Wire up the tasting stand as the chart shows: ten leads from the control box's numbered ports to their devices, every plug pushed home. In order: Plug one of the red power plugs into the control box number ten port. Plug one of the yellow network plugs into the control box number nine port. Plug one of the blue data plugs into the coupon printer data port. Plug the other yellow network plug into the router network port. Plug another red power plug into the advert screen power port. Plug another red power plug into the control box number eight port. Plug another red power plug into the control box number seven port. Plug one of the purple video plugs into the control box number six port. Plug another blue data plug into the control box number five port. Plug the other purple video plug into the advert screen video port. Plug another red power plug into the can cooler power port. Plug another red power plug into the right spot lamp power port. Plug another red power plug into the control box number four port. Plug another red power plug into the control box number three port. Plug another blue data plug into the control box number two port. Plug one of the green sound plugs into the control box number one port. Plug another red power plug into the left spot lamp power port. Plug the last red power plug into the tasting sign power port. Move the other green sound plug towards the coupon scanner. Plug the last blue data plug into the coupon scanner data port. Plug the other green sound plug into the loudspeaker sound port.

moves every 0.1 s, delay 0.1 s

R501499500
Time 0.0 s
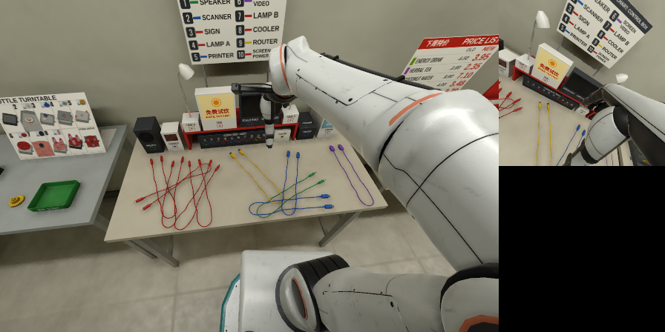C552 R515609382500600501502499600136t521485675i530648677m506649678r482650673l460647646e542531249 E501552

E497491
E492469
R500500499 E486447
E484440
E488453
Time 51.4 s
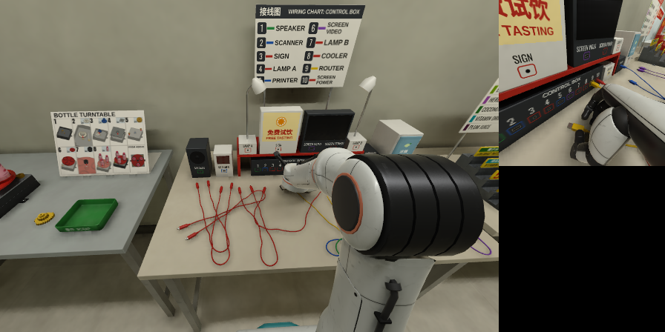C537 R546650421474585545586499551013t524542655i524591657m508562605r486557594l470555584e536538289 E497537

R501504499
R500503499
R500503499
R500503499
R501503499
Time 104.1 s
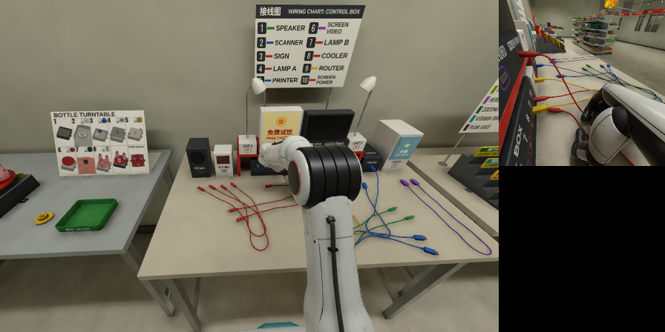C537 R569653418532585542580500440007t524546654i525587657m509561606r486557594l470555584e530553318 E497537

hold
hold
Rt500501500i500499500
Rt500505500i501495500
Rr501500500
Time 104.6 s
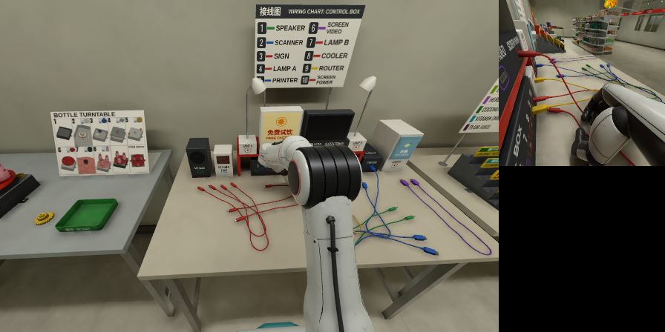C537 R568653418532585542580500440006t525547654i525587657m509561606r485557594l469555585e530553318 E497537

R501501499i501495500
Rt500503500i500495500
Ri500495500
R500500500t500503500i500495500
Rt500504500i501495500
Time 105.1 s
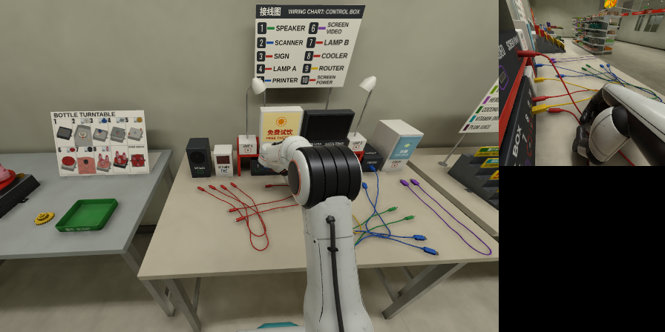C537 R569653418532585542580500440000t525552654i526580657m509561606r486557594l470555585e530553318 E497537

Ri501494499
Rt500504500i501494499
Rt500504500i501494499
Rt500504500
Rt499504500
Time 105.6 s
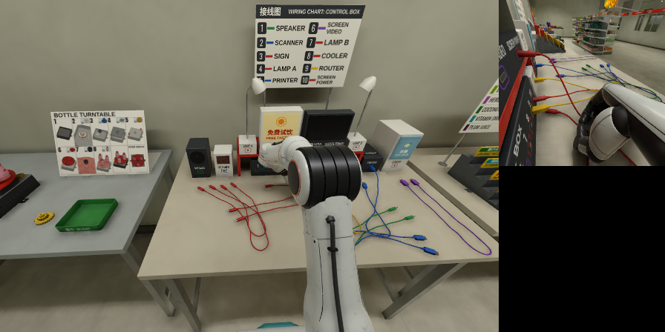C537 R568653418532585542580500440000t525556655i527574658m509561606r486557594l470555585e530553318 E497537

Rt500502498i500496497m500501499r500500499
Rt500506496i501493495m500500496r500501496l501501497
Rt501509495i502490494m500499495r500500496l501501496
Rt501510495i502490494m500500495r500500496
Rm500500495r500500496l501501496
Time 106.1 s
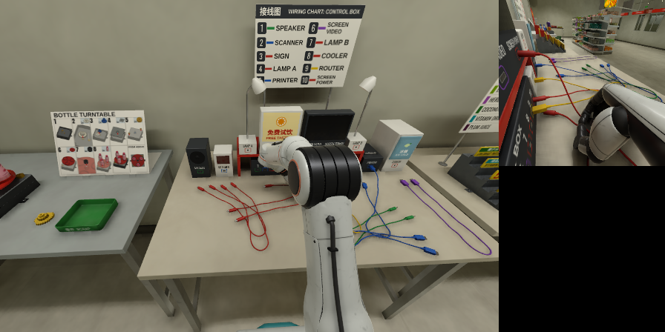C537 R568653418532585542580500440000t525556655i527573657m509561601r486557590l470556581e530553318 E497537

Rm500500495r499500496
Rm500500496r499500496l500501497
Rm500500496r500501496l500501497
Rm500500496r500501496l500501497
Rm500500496r500501496l500501497
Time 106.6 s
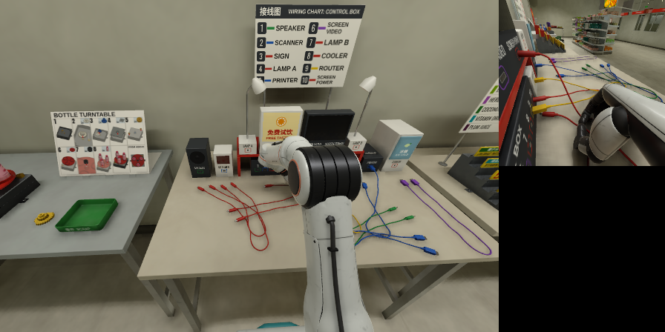C537 R568653418532585542580500440000t525556655i527573657m509562594r486558584l470558576e530553318 E497537

Rm500501497r500501497l500501497
Rm500501497r500502497
Rm500502498
Rr499502499
Rr499502499
R497500497
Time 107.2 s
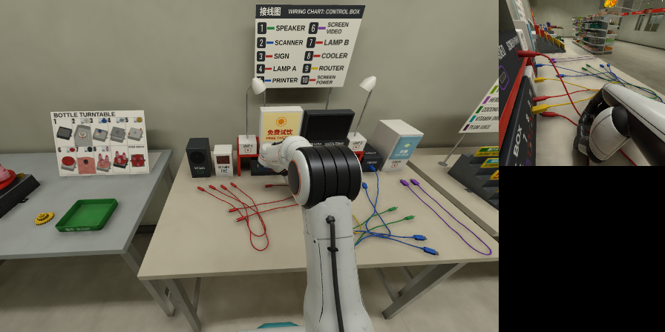C537 R568653418532585542580500440000t525556655i527573657m509564589r486560580l469559573e530553318 E497537

R493500495
R490500493
R490500493
R489501493
R489501493
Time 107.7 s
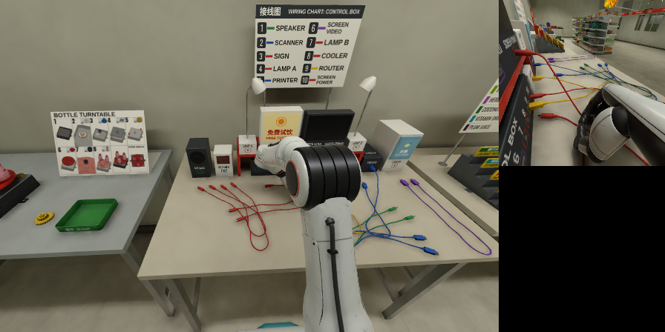C537 R565653416532585542580500440000t525556655i527573657m509564589r486561579l469559573e529552316 E497537

R492501494
hold
hold
hold
hold
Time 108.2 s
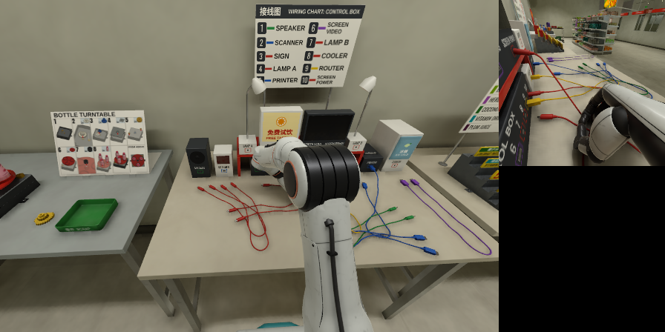C537 R562653414532585543580500440000t525556655i527573657m509564589r486561580l469559573e528551315 E497537

hold
R499500499497500496500
R498499499494500492500
R498499500493501490500
R499500500494501491500
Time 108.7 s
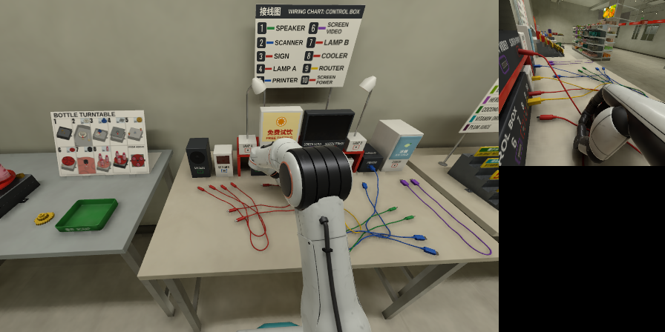C537 R562653414538585537580490441000t525556655i527573657m509564589r486561579l469559573e526553318 E497537

R500500500497500494500
hold
hold
R501501500500500500500
hold
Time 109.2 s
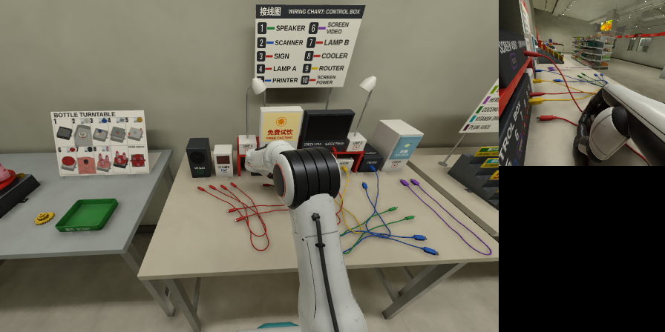C537 R562653414544583534579483441000t525556655i527573657m509564589r486561579l469559573e524557321 E497537

hold
hold
hold
hold
hold
R501501499503500503500
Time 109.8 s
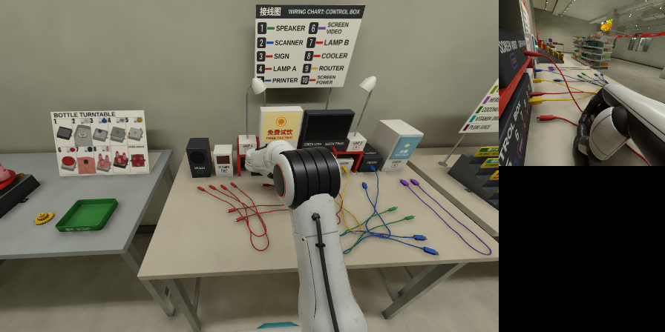C537 R562653414543584534579483441000t525556654i527573657m509564589r486561579l469559573e524557321 E497537

R501502498505500507500
R497501497504500505500
R492501496
R489500496
R489500496
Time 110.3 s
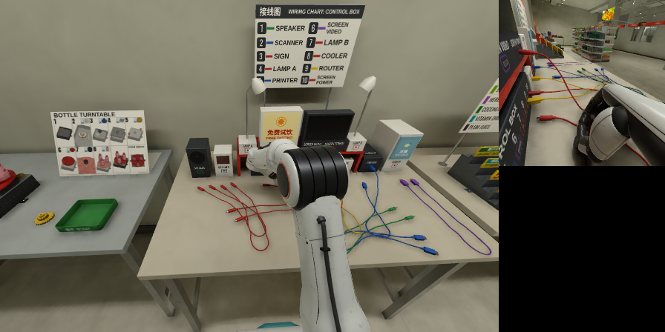C537 R560653414538584539580491440000t525556654i527573657m509564589r486561579l469559573e525554318 E497537

R489501496
R489501497
R493500498
hold
hold
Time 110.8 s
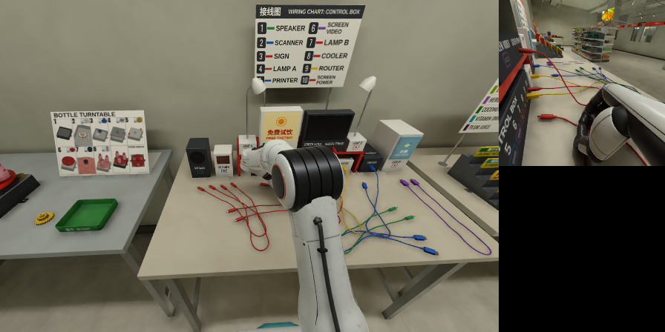C537 R555653413538584538580491440000t525556654i527573657m509564589r486561579l469559573e523554318 E497537

hold
R494501496
R488501493
R485500491
R486501492
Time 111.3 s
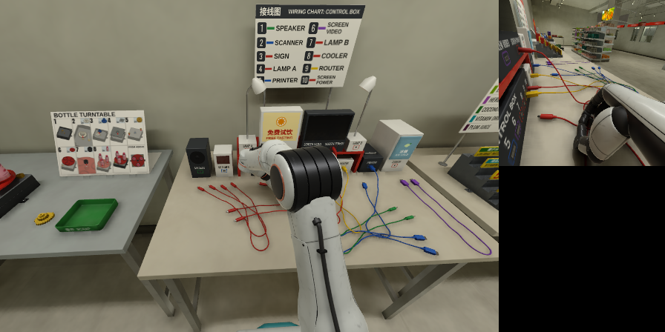C537 R552653411538584539580491441000t525556654i527573657m509564589r486561579l469559573e522554317 E497537

R486501492
R487500492
R492496496500497502500
R499491500501494503500
R503488501501493504500
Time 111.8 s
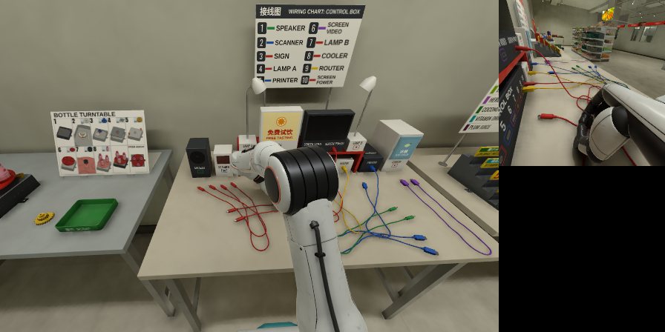C537 R545653408537584539581492442000t525556655i527573657m509564589r486561579l469559573e520552315 E497537

R502487501501493504500t501509496i502491495
R501488502502492504500t501510495i502490494
R501489502502493504500t500507497i501492496
R501492500501496502500t500506497i501493496
Rt500505498i501494497l500500499
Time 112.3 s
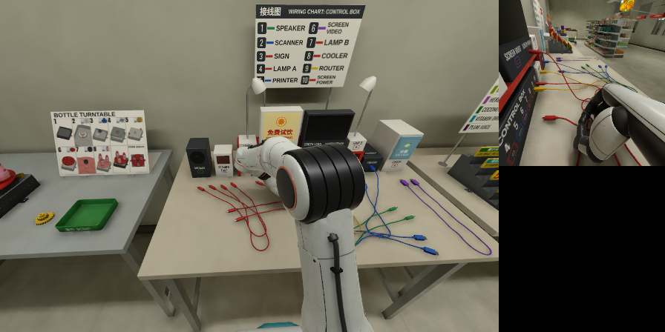C537 R545647410525585546588499453000t525556655i527573657m509564589r486561579l469559573e524546306 E497537

hold
Rl501500500
Rm500500501r500500501l501500501
R501500499
R501504496
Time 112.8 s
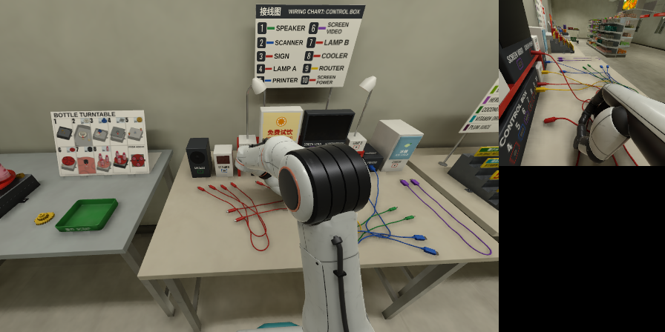C537 R545646410524585546589499454000t524556655i526573658m509564589r486561579l469559572e524546305 E497537

R501509492
R501511491
R501510491
R500506494
hold
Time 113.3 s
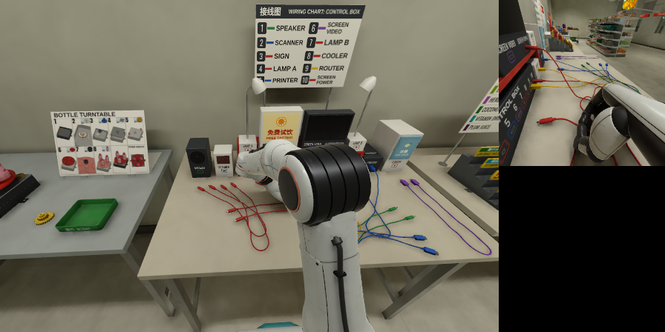C537 R545651407524585546589499454000t525556655i526573658m509564590r486561580l469559573e524545305 E497537

hold
hold
hold
hold
Rt500503498i501497497m500500502r500499501l501499501
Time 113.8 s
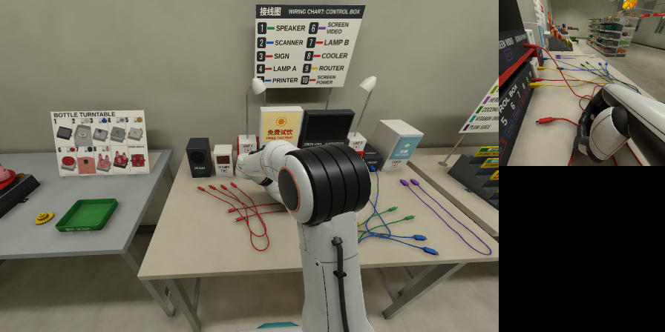C537 R545652406524585546589499454000t525556655i526573658m509564590r486561580l469559573e524545305 E497537

Rt500497499i500504498m500500503r500500504l502497504
Rt500490500i499513499m499500508r500499507l501497509
Rt500488500i498515500m499498512r500497510l500498506
Rr500497508
R501499499t500496500r500498505l500500502
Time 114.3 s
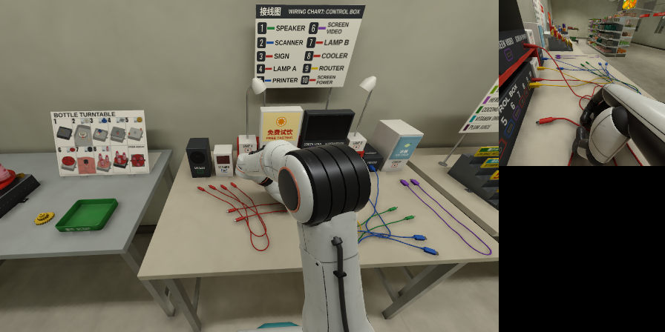C537 R545652406524585546589499454005t525548655i526585656m509563598r486559588l469556580e524545305 E497537

Rm500500503r500500503l501500502
Rl501500502
Rr500500501l501500502
Rl500500502
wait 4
R500493500
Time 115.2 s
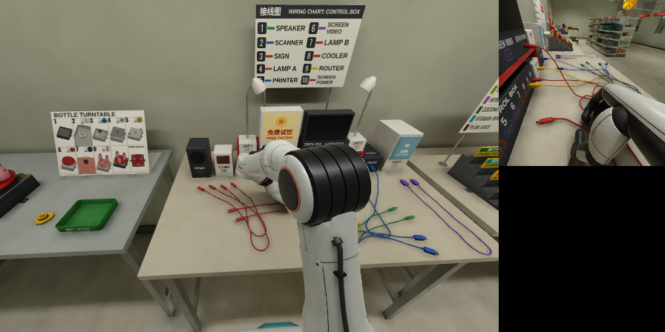C537 R545652406524585546589499454011t524544655i525590657m509561605r486557594l469556584e524545305 E497537

R500483500
R501482499
R501490498
hold
hold
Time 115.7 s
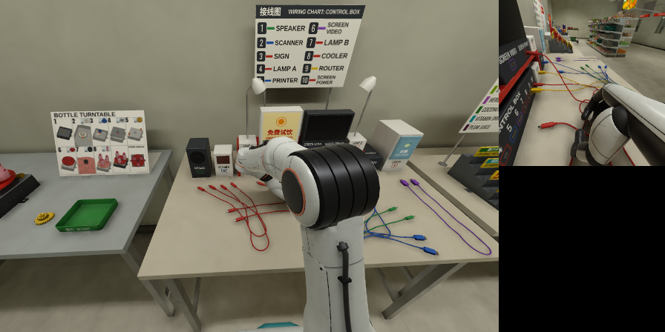C537 R545646406524585546589500454011t524544655i525590657m509561605r486557594l469556584e525544303 E497537

hold
hold
R504501512501498501500
R508502524502495501500
R510502524501487500500
R510501518500479500500
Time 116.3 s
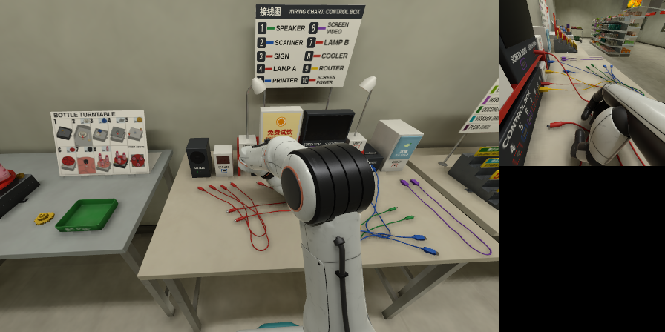C537 R547647413521585548591500459011t524544655i525590657m509561605r486557594l469556584e525545305 E497537

R509500516500475500500
R509500516501475500500
R508500518501479500500
R508500517501484500500
R505499511502491500500
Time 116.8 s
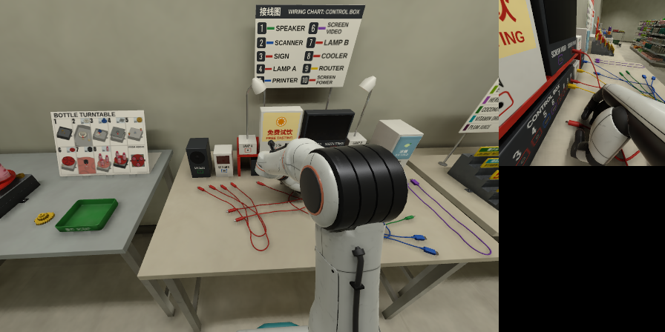C537 R550648424500586552600500500011t524544655i525590657m509561605r486557594l469556584e530542300 E497537

hold
R500498499
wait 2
R500499499500500500500
R501500500
R503501500
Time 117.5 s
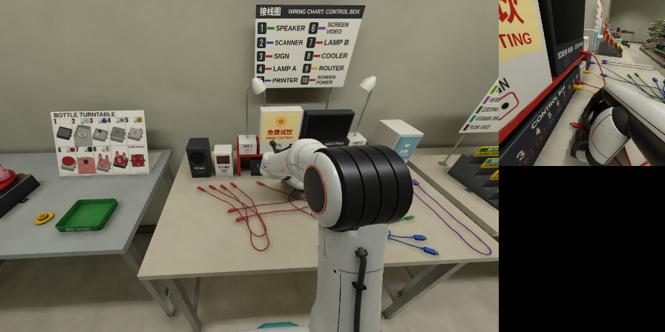C537 R551648425498585553600499505011t524544655i525590657m509561605r486557594l469556584e531542300 E497537

R504501500
R504501500
R504501501
R504502500
R503502500
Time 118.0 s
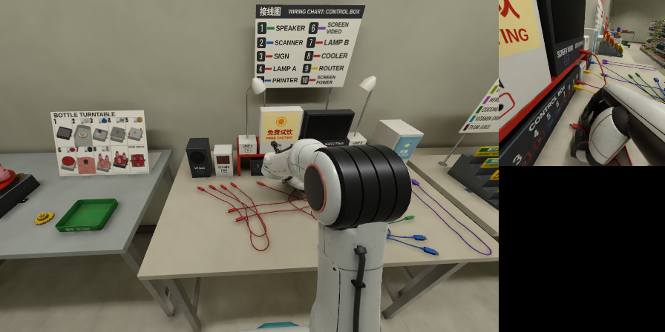C537 R552649426498585553600499505011t524544655i525590657m509561605r486557594l469556584e532542301 E497537

R501503499
R500503499500500499500
R500503499
R501503499
R501503499
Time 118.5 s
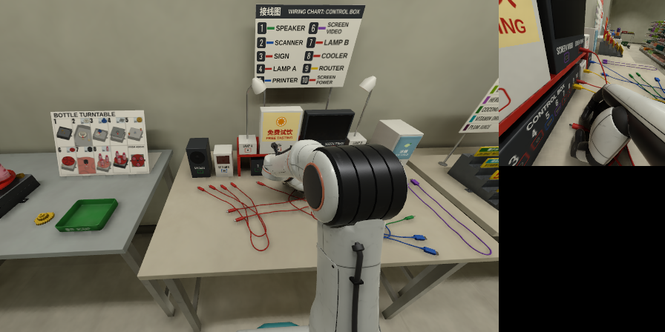C537 R553651426498585552600499505011t524544655i525590657m509561605r486557594l469556584e532543302 E497537

R501503499
R500503499
R501503499
R501503500
R500499499
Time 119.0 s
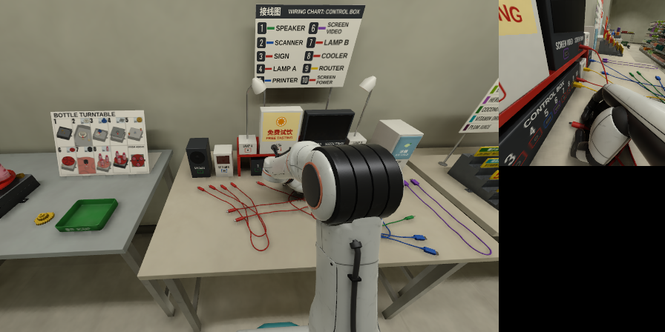C537 R553653426498585553600499505011t525544655i525590657m509561605r486557594l469556584e532544303 E497537

hold
hold
hold
hold
hold
